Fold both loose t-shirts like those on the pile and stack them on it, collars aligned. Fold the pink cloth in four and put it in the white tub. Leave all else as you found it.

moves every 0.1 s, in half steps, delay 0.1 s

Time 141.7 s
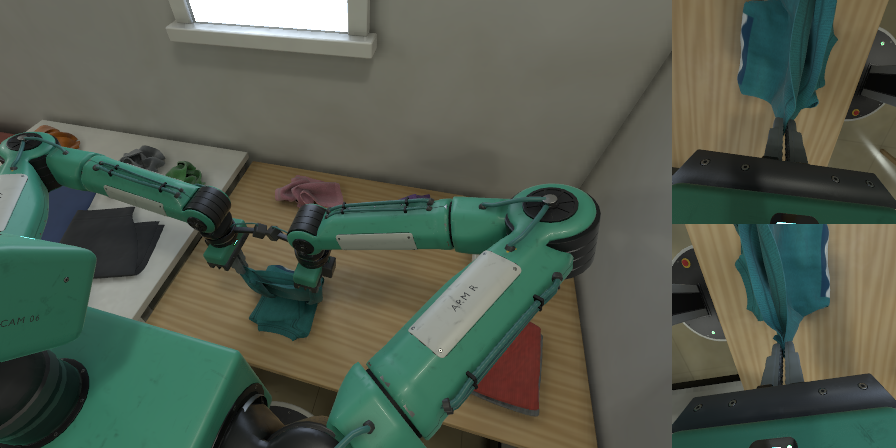C551 R478679351494600502528499596004e563592318 L433682366507600499472501404005e340610387

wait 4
R505486521 L505486519498500500500
R513472542498500500500 L512472540
R516468554 L515470550498500500500
R516474556498500500500e495488503 L515476550498500500500
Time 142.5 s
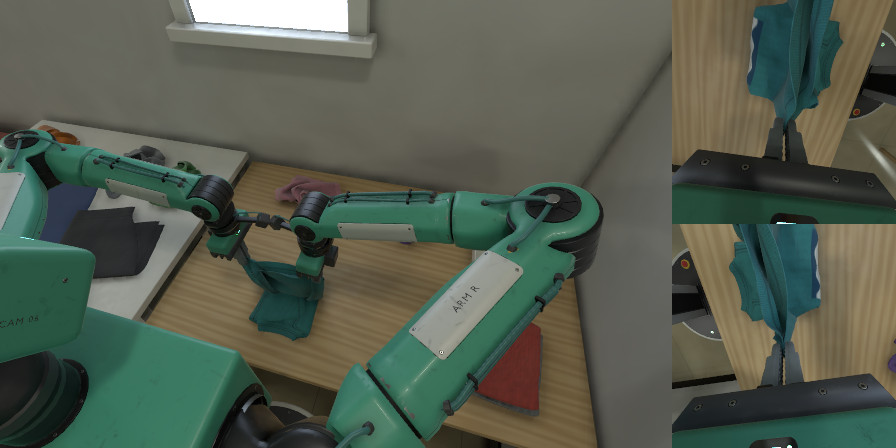C551 R480676357493600502528500596004e563591318 L435678372507600498472500404005e341609387

R517478558498500500500 L517478551498500500500
R515480558498500500500 L518482553e517486504
R517486558 L516486554498500500500
R517490558498500500500 L516490556
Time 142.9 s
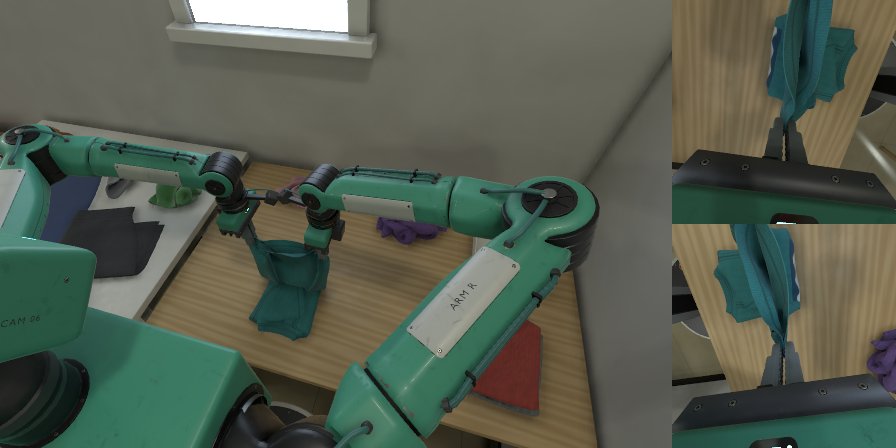C551 R484671370493600500528502596004e562590319 L438674383507600496472498404005e343606387

R517496560e483504521 L516494556
R517500560 L518500553498500500500
R517504558500500500500 L516504554
R516508556498500500500 L518508553
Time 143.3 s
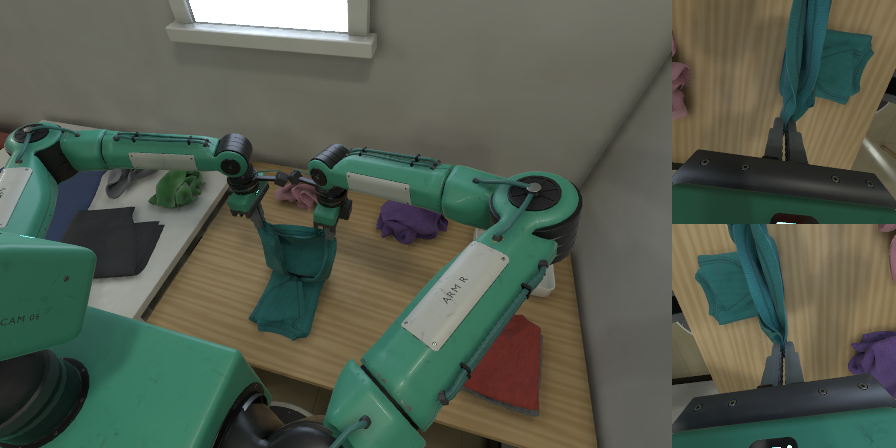C551 R488671383493600499528503596004e559591323 L442674396506600494472496404005e347606388

R516512556498500500500 L518510553500500500500
R516518556 L515516552498500500500
R514524554498500500500e472522530 L515520550
R515524552e472518528 L514524546
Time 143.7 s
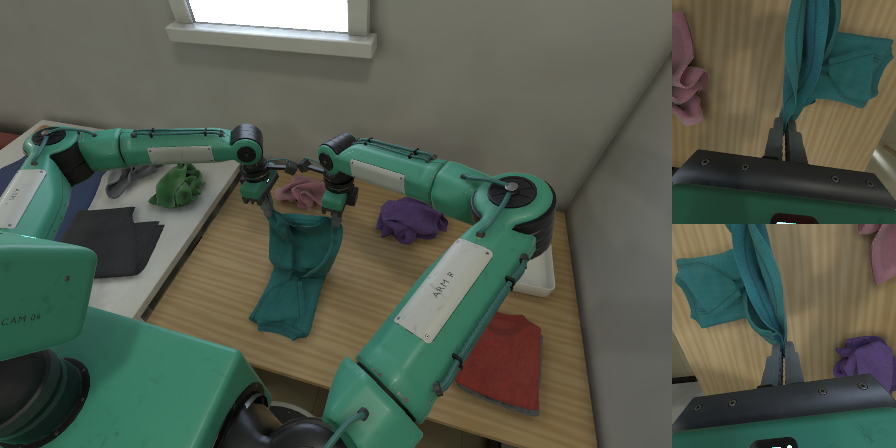C551 R492675395492600497528506596004e555595328 L446677408505600493472495404005e353609389

R514528548 L513526544500500500500e532512504
R513530544500500500500 L513528542498500500500
R511534543 L514530540
R511536543498502500500 L512534538
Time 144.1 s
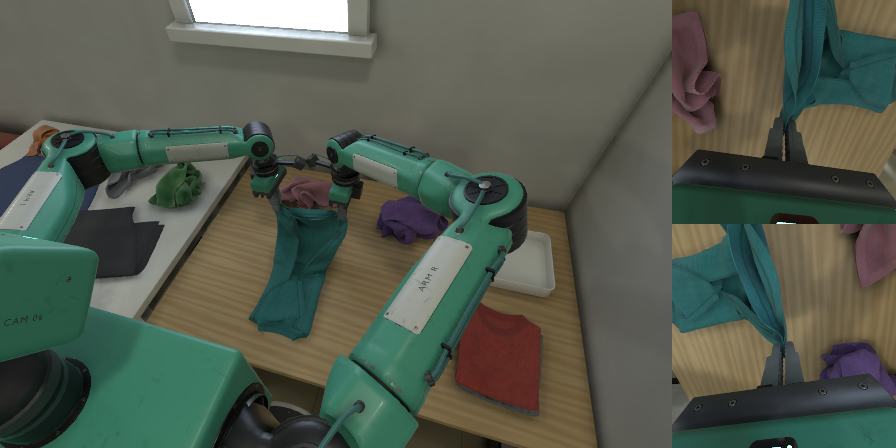C551 R495681406492600495528507596004e550600333 L449683418505600491471493404005e359612390

R512538538 L511536536500498500500
R509540535500500500500 L510538532
R508542531 L509538529498500500500
R507542529500500500500e465532525 L509538527
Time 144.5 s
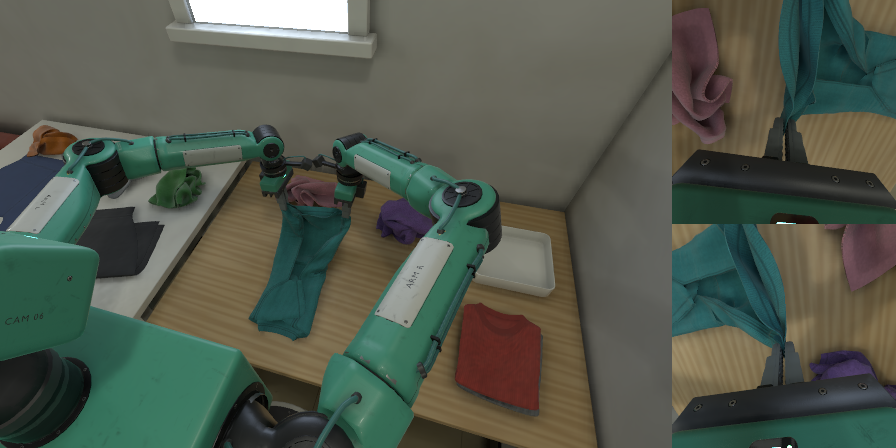C551 R497690414491599494528509596004e544608338 L451692425505599491472492404005e366618390

R509542527 L508540525
R506542523500500500500 L505540521500500500500
R505542519 L505540519
R504542517498500500500 L506538517
